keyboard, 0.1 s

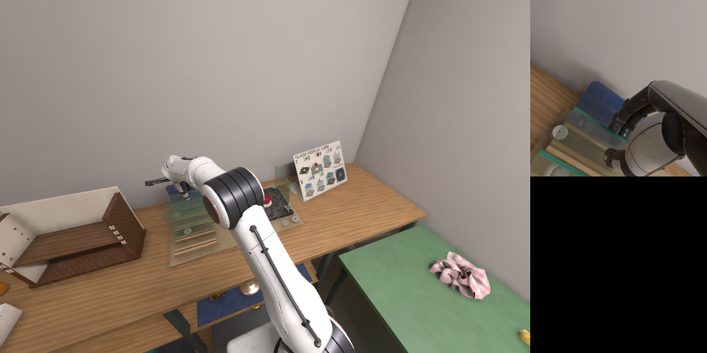R -401 611 684, -2 100 7, -35 -7 93, 24, tips 21 43 177, 34 89 178, 9 89 178, -14 57 93, -31 55 84. Base. Camera 791, 0 59 81, 100 0 0

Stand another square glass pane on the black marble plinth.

> x3 thumb 0 3 0 index 0 -3 0 middle 0 -4 0
